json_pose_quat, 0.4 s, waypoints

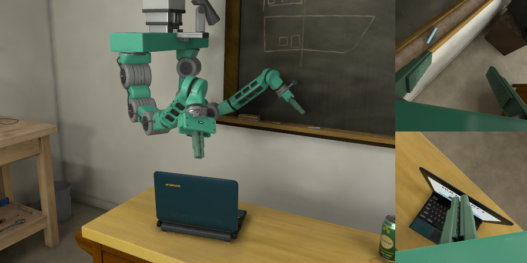R 571 -663 252, 37 -50 -78, -55 -80 25, 2. L 574 434 214, 59 35 -72, 50 -86 0, 104. Base. Camera 1112 -1634 634, -47 84 -26, 87 49 1
{"right": {"position": [0.571, -0.663, 0.252], "rotation": [0.207, 0.912, -0.243, 0.258], "gripper": 0.002}, "left": {"position": [0.574, 0.434, 0.214], "rotation": [0.099, -0.896, -0.242, -0.358], "gripper": 0.104}, "base": [0.000, 0.000, 0.000]}

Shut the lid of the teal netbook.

{"right": {"position": [0.580, -0.721, 0.230], "rotation": [0.164, 0.868, -0.373, 0.284], "gripper": 0.006}}
